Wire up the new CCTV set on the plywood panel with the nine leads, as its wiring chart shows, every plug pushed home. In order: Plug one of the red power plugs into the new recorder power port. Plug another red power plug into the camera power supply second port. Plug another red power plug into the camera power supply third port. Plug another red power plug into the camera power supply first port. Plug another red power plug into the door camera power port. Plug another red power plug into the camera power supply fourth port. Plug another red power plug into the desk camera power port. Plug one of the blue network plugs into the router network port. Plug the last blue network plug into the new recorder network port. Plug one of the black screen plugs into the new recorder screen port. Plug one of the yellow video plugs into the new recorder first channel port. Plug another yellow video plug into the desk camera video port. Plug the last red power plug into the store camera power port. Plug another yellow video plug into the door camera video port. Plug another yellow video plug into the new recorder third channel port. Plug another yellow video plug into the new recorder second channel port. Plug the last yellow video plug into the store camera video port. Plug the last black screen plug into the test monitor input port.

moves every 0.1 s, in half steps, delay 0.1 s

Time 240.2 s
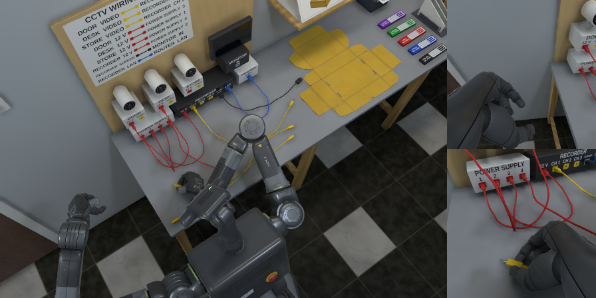C563 R441857392436576505508500600000t517535624i516557625m506544564r490541557l479540552e514797422 L383796353532588535574500433017t515475624i515430625m506457574r490460566l479461559e375803258

R502420500t501509497i501491497r499502499l500501499
R502404500t500505499i500495499l500501500e533442487 Le500500500
R502394500m500500502r500500501l500500501
R502398498t500505499r500499502l501499502
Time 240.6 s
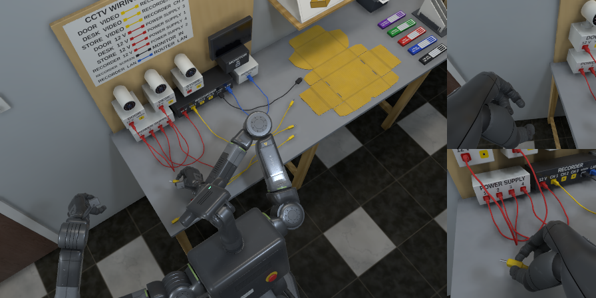C563 R441842392436577505508500600001t517536624i516558626m506545563r490543556l478542551e519789421 L383796353532588535574500433017t515475624i515430625m506457574r490460566l479461559e375803258

R502408500t501504499i501495499m500499503r500499503l501499502
R502420500m500499503l501499502
R502438500r500500502
R502452500
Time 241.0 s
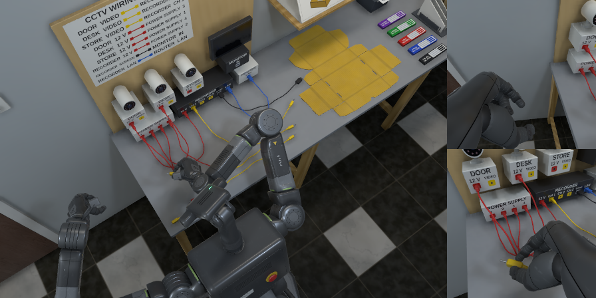C563 R441823392436577505508500600001t517535625i516559626m506544566r490542559l479541553e525780418 L383796353532588535574500433017t515475624i515430625m506457574r490460566l479461559e375803258

R502472500t499503499i500496499m500500501r500500501l500500501
Rt499502499i500497499m500500502r500499502l500500502
Rm500500503l500499502
Rt500502499i500498499r500499502l501499502
